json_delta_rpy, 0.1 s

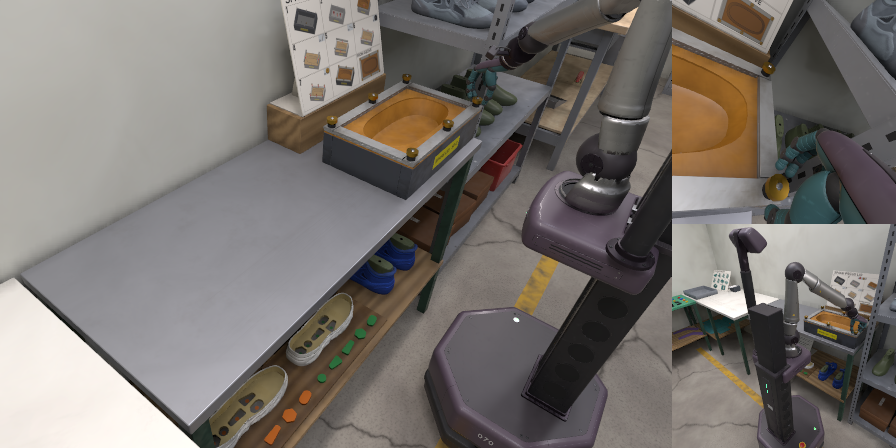R 440 -234 958, 0 1 -100, 88 -47 0, 39, tips 15 20 124, 24 74 125, 6 74 125, -10 40 66, -21 39 60. Base. Camera 57 1066 1509, 42 -64 -64, -81 -59 7

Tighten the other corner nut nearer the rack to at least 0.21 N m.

{"arm": {"position": {"x": 1.3, "y": 0.1, "z": -1.6}, "grip": 0.38, "thumb": {"thumb_x": -0.2, "thumb_y": 2.8, "thumb_z": -0.8}, "index": {"index_x": 0.0, "index_y": -2.4, "index_z": 0.0}, "middle": {"middle_x": 0.8, "middle_y": -2.5, "middle_z": 0.0}}}
